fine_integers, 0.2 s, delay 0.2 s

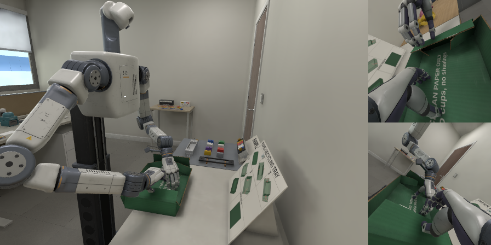R 287 -108 96, 8 48 -87, 14 86 49, 49, tips 16 20 124, 21 84 126, 4 84 125, -12 85 122, -26 84 111. L 301 28 16, 0 0 -100, -55 84 0, 83, tips 15 1 125, 21 -96 125, 4 -99 124, -13 -97 122, -28 -96 107. Base. Camera 558 -808 588, -20 94 -26, 98 21 3
28697,-10763,9615,2340,29939,7785,4891,1570,2025,12372,2059,8396,12566,386,8435,12521,-1232,8512,12165,-2646,8385,11061,30098,2817,1626,9009,-30094,-8,8329,1504,59,12489,2146,-9628,12535,420,-9911,12407,-1283,-9738,12168,-2778,-9619,10651,0,0,0

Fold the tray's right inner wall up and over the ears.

28794,-12693,8713,2334,29963,7744,6430,1497,384,12482,2057,8397,12519,382,8459,12492,-1235,8521,12164,-2741,8651,10968,29761,3407,233,8922,-30062,-113,8258,1500,183,12481,2176,-9612,12541,414,-9630,12511,-1278,-9678,12165,-2807,-9705,10596,-1,-15,0
